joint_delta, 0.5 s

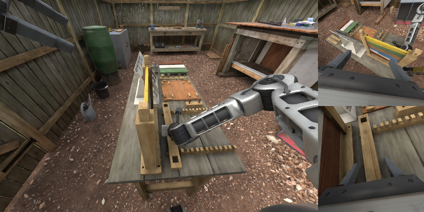R joints 83 35 -122 118 -158 75 115, 455 -148 53, 68 -9 -73, -13 -99 0, 75. L joints 79 38 -24 103 -89 98 -21, 460 141 484, 43 -66 -61, -90 -28 -33, 110. Torso joints 395. Base. Head -11 41. Camera 122 -17 516, 74 -15 -66, -20 -98 0

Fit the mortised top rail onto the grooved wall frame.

R472484502424487449489500 B500500500
